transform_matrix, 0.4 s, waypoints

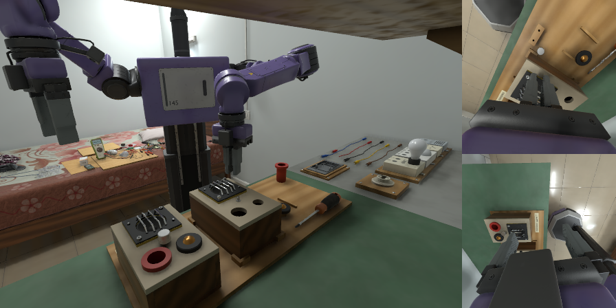R 542 -308 1096, 0 1 -100, -87 -50 0, 94. L 479 45 943, 0 -1 -100, 73 69 -1, 13. Camera 1036 -143 1184, -90 30 -32, 32 95 -4
right matrix: 0.500 -0.866 0.001 0.542 -0.866 -0.500 0.005 -0.308 -0.004 -0.003 -1.000 1.096; gripper: 0.094
left matrix: -0.688 0.725 -0.003 0.479 0.725 0.688 -0.011 0.045 -0.006 -0.010 -1.000 0.943; gripper: 0.013

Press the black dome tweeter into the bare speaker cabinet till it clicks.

right matrix: 0.500 -0.866 0.001 0.542 -0.866 -0.500 0.004 -0.307 -0.003 -0.002 -1.000 1.096
left matrix: -0.471 0.882 -0.004 0.527 0.882 0.471 -0.004 0.134 -0.001 -0.005 -1.000 0.905; gripper: 0.062
